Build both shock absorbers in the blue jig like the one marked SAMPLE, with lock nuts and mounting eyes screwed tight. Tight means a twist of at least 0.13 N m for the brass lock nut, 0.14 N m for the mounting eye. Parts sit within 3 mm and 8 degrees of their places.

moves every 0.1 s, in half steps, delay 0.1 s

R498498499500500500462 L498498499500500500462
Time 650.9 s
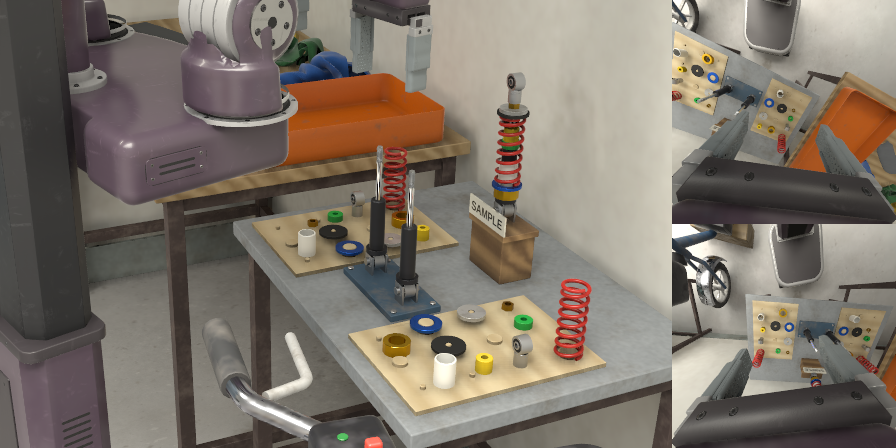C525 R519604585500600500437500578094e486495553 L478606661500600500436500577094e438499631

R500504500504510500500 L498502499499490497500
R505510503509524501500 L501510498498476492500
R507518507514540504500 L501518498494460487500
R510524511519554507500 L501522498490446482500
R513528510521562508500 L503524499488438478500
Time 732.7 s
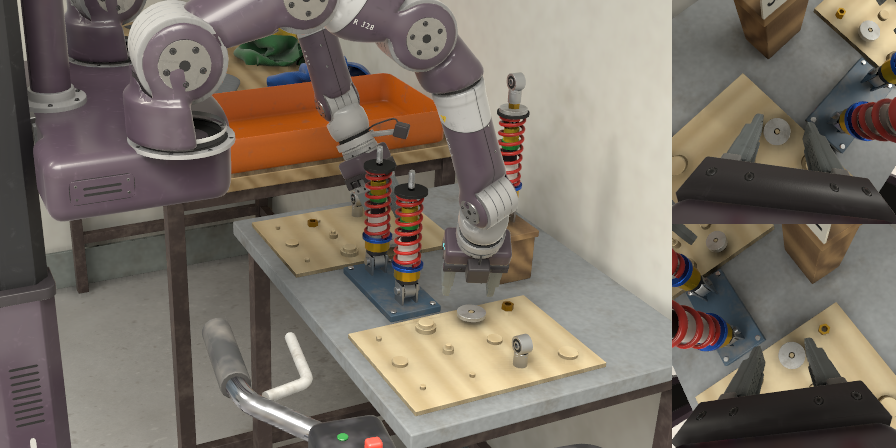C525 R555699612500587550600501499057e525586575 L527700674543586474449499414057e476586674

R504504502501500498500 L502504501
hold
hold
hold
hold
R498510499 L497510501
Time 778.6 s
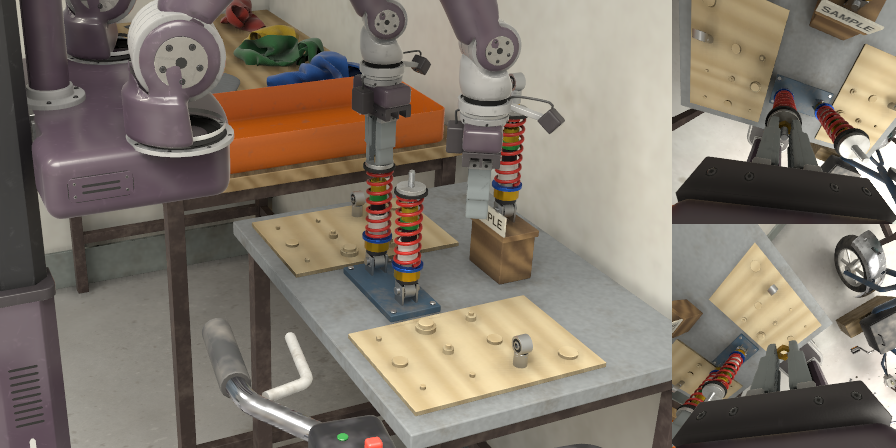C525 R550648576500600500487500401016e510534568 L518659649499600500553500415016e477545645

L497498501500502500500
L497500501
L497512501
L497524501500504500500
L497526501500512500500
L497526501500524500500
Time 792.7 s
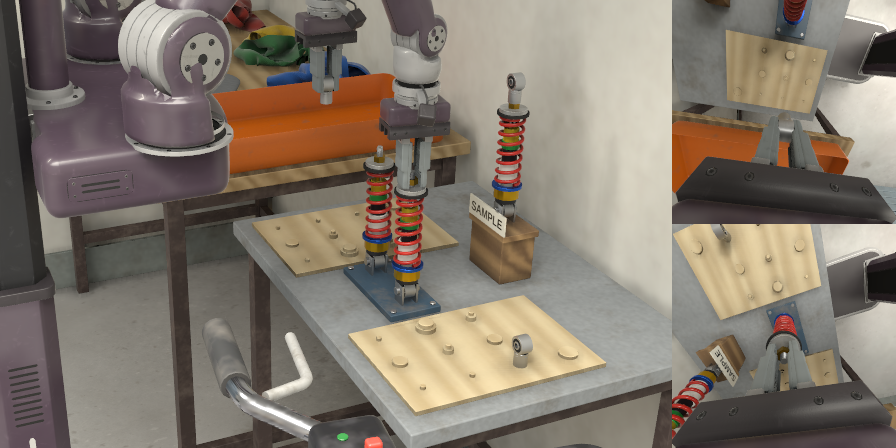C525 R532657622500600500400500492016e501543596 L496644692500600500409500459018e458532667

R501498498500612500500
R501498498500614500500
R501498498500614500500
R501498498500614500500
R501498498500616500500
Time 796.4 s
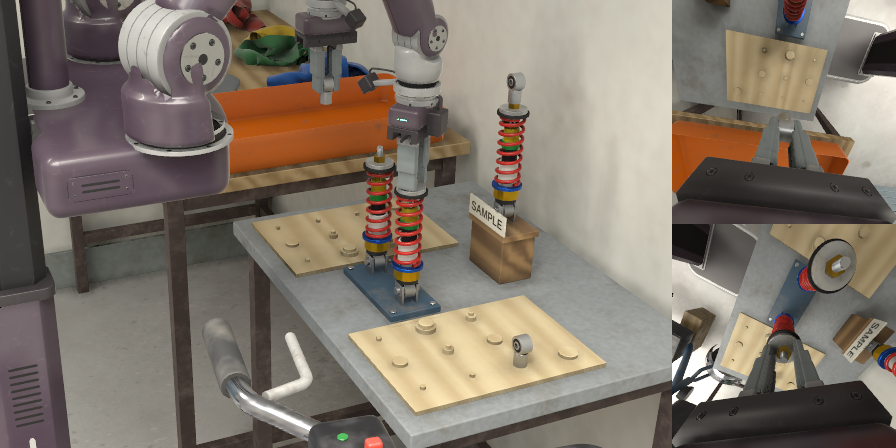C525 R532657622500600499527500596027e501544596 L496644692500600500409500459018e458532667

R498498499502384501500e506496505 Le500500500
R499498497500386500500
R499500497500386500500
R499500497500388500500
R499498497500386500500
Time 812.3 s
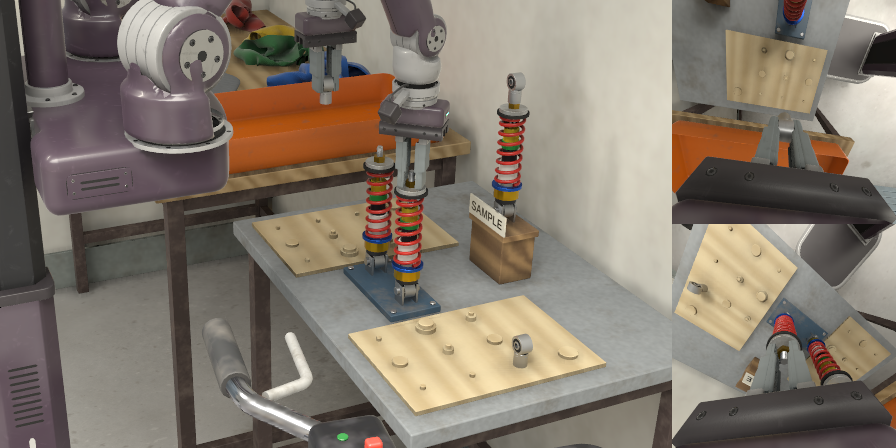C525 R531657622500600500414500551016e500544596 L496644692500600500409500459018e458532667

R501498498500622500500
R501498498500620500500
R503498499500620500500
R503498499500620500500
R501498498500620500500
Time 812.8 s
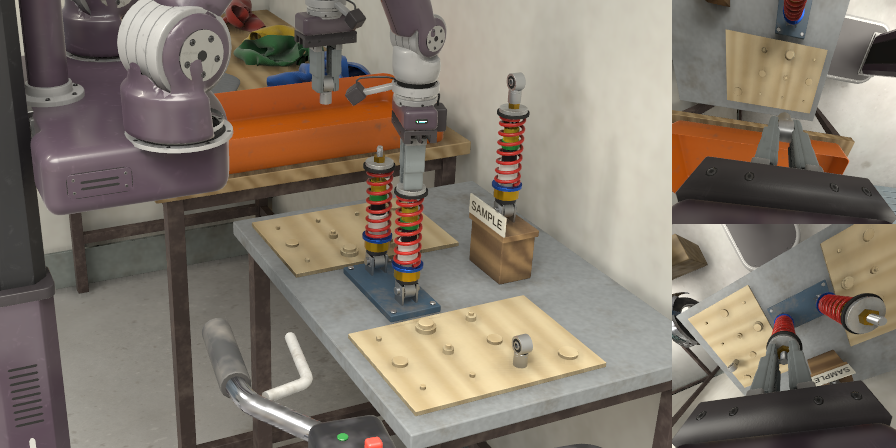C525 R531657623500600500508500600016e500544596 L496644692500600500409500459018e458532667

R502498496500620500500
R502498496500620500500
R502498496498620499500
R502498496498614499500
R502498496498590499500
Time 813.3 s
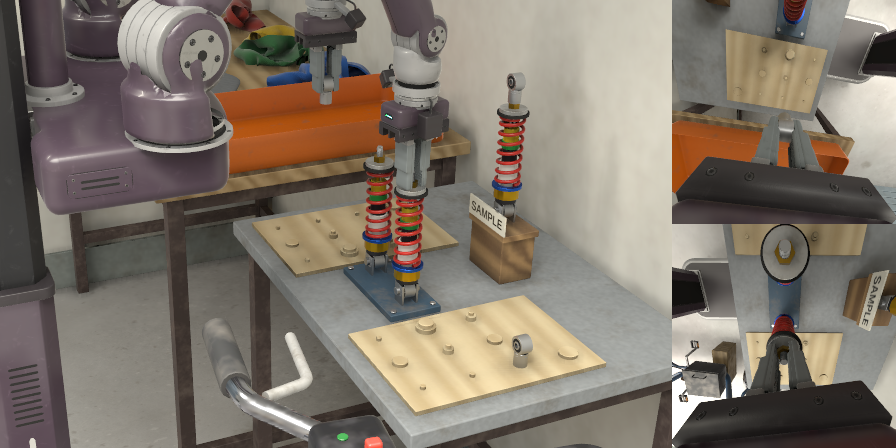C525 R532657623500600500596500528016e501544596 L496644692500600500409500459018e458532667

R500498496500556500500
R500498496500528500500
hold
R500498496500504500500
hold
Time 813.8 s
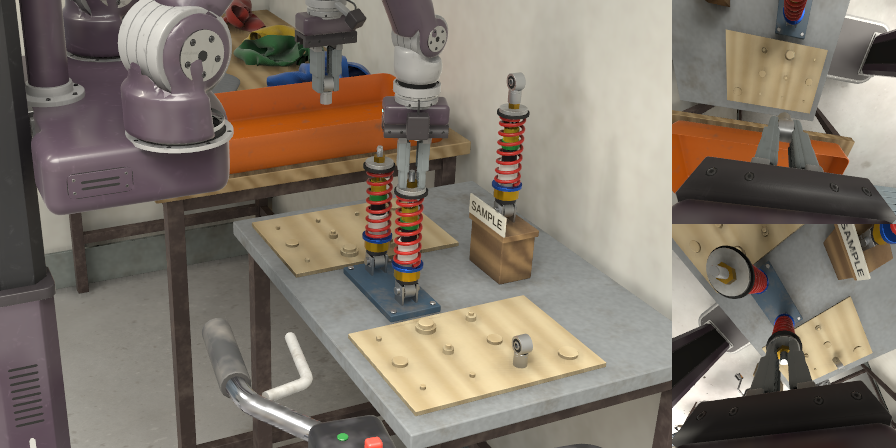C525 R532658623500600500600500503016e501544596 L496644692500600500409500459018e458532667

R500500496 Le495508496
R500512496
R500522496500502500500
R500526496498512499500
R500524496498522499500
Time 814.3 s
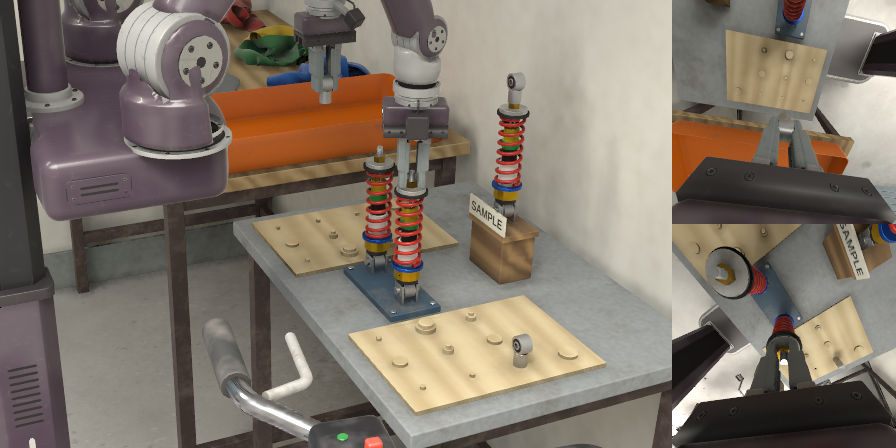C525 R532658623501600500600499500017e500545596 L495643692500600500409500459018e458533667

R500524496499528502500
R500524496499526502500
R500524496499518502500
hold
hold
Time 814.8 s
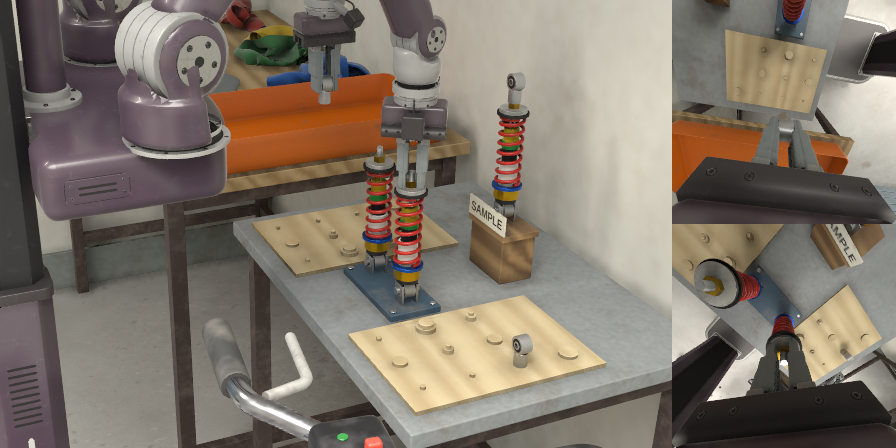C525 R532658623500600500599500486016e500545596 L495644692500600500409500459018e458533667

R500510496499504502500
R500498496499502502515
R500496496
hold
R495496496500500500500
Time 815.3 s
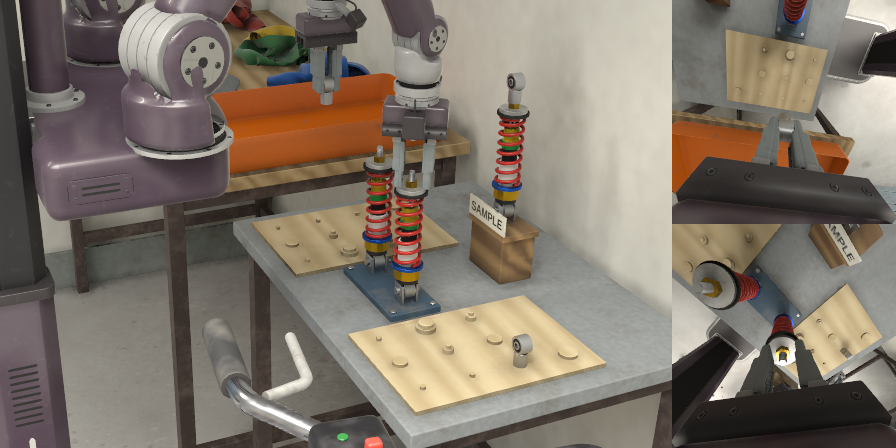C525 R532658623500600500599500485031e500545596 L496644692500600500409500459018e458533667

hold
hold
hold
hold
R496498476 L511498476
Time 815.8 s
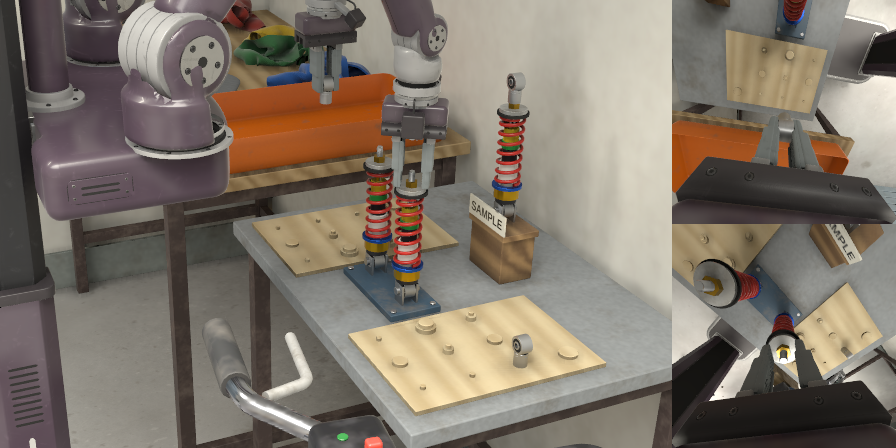C525 R532657622500600500599500485031e500545596 L496644692500600500409500459018e457533667

R493496448500500500506 L522498451
R496498421502498501500 L536496426
R505506406500492500500 L543496410
R529524412500486500497 L549498401
R550544428500478500500 L551500402498498499500
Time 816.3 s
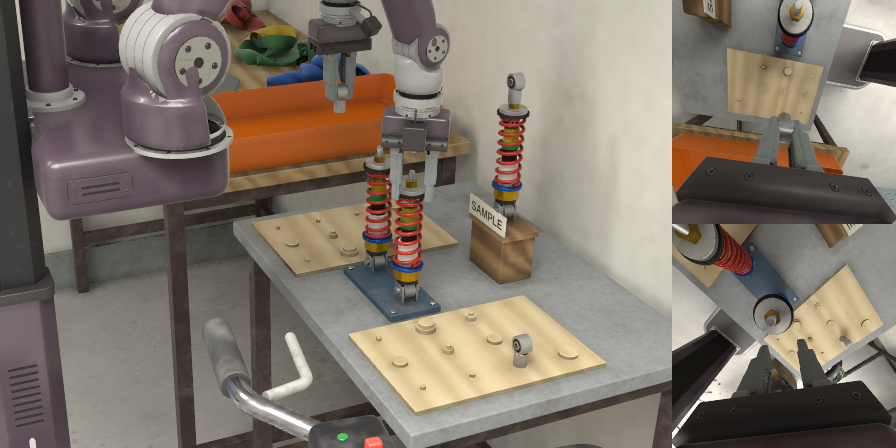C525 R532658605500600500599500489037e504542586 L504644676500600501409500459018e463533657

R564556441498474499500 L549500406
R568560452498472499500 L546498413
R571562455499470497500 L534498430
R573562456501470498500 L522498451
R573560456501472498500 L509498476
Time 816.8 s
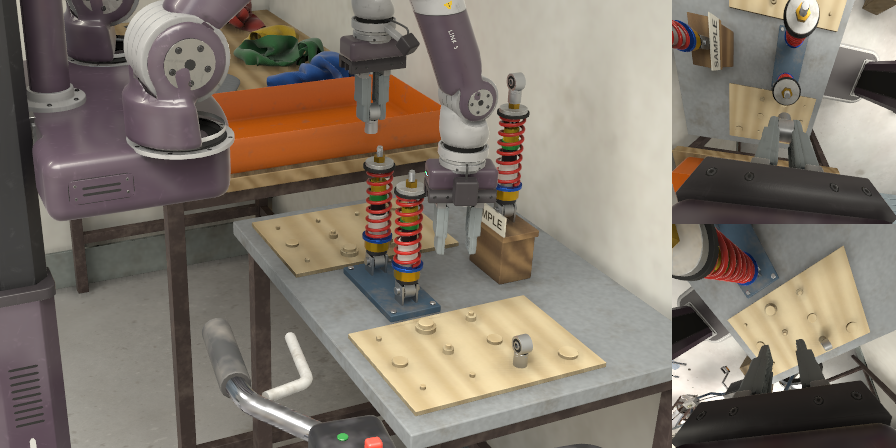C525 R549674591499600500599501513034e518558579 L516644654500600500409500458018e468536646

R573560456499472497500
R569558459500472496500
R566556462500472496500 L497498501
R552542469501478498500
R534528478501486498500
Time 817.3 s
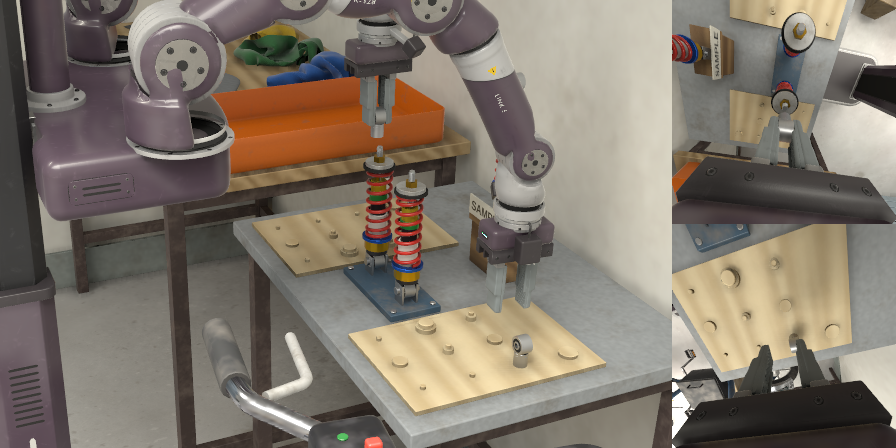C525 R568689580499600500593501537034e528577571 L517644652500600500409500458018e469536646

R518514490
R503504497499498497500
hold
hold
hold
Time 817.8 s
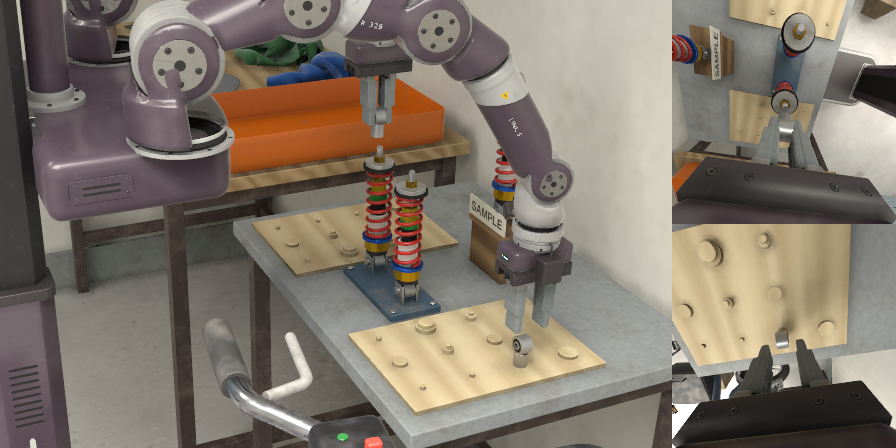C525 R571692578500600500591500541034e529580570 L517644652500600500409500458018e469536646

hold
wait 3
R498496504 L497498503
hold
hold
R497498501
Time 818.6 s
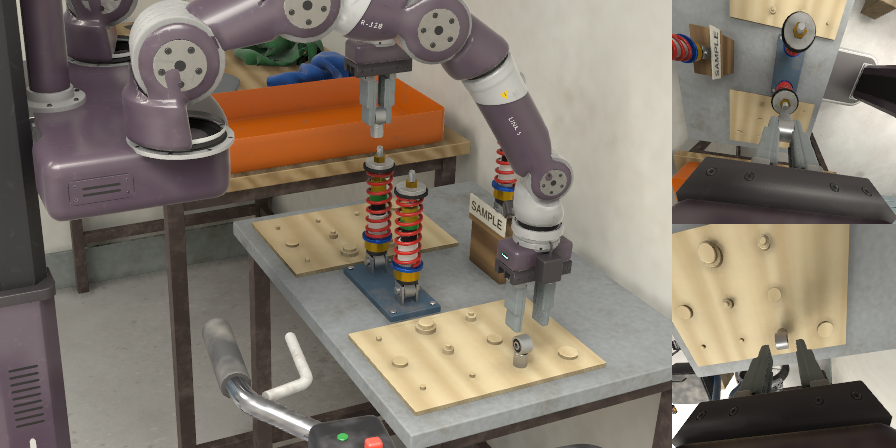C525 R571692578500600500591500541034e529580570 L517644653500600500409500458018e469536646

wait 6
R496510500500502500500 L502504490
R494524499 L506510481
R495544498 L505510485
R498554499 L501508494
R497542501 L498506499
